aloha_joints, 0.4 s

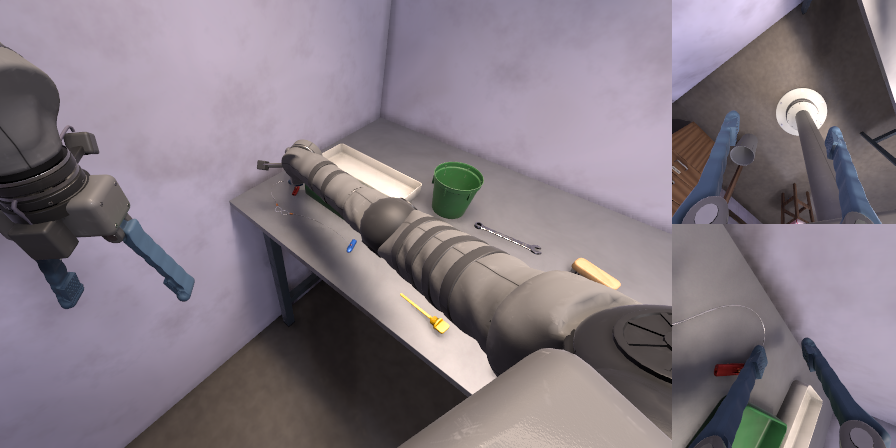R joints 61 10 -33 28 23 -42 -51, 888 -313 44, 76 -14 -63, 62 -12 78, 52. L joints 112 32 -95 116 -104 107 -155, 415 82 288, 0 0 -100, -41 -91 0, 124. Camera 92 -39 630, 62 -34 -70, -48 -88 0
[1.961, 0.558, -1.659, 2.021, -1.814, 1.865, -2.713, 1.00, 1.059, 0.180, -0.567, 0.491, 0.399, -0.735, -0.898, 0.42]

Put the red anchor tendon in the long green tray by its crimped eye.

[1.961, 0.558, -1.659, 2.020, -1.814, 1.865, -2.714, 1.00, 1.069, 0.167, -0.575, 0.442, 0.388, -0.696, -0.906, 0.42]
